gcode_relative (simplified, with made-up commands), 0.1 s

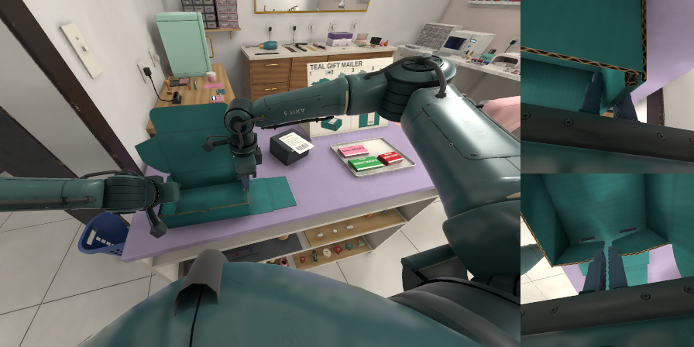R 447 -63 74, 1 1 -100, 100 -6 1, 6. L 479 162 43, 60 -3 -80, 6 100 2, 15. Base. Head -14 46. Camera 107 -20 459, 68 -17 -72, -25 -97 0

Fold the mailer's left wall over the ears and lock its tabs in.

T1 G91 G1 X0.0 Y0.0 Z0.0 A0.0 B0.0 C0.0 S8.1
T2 G91 G1 X0.1 Y1.5 Z-6.2 A1.8 B-0.1 C-0.1 S18.8
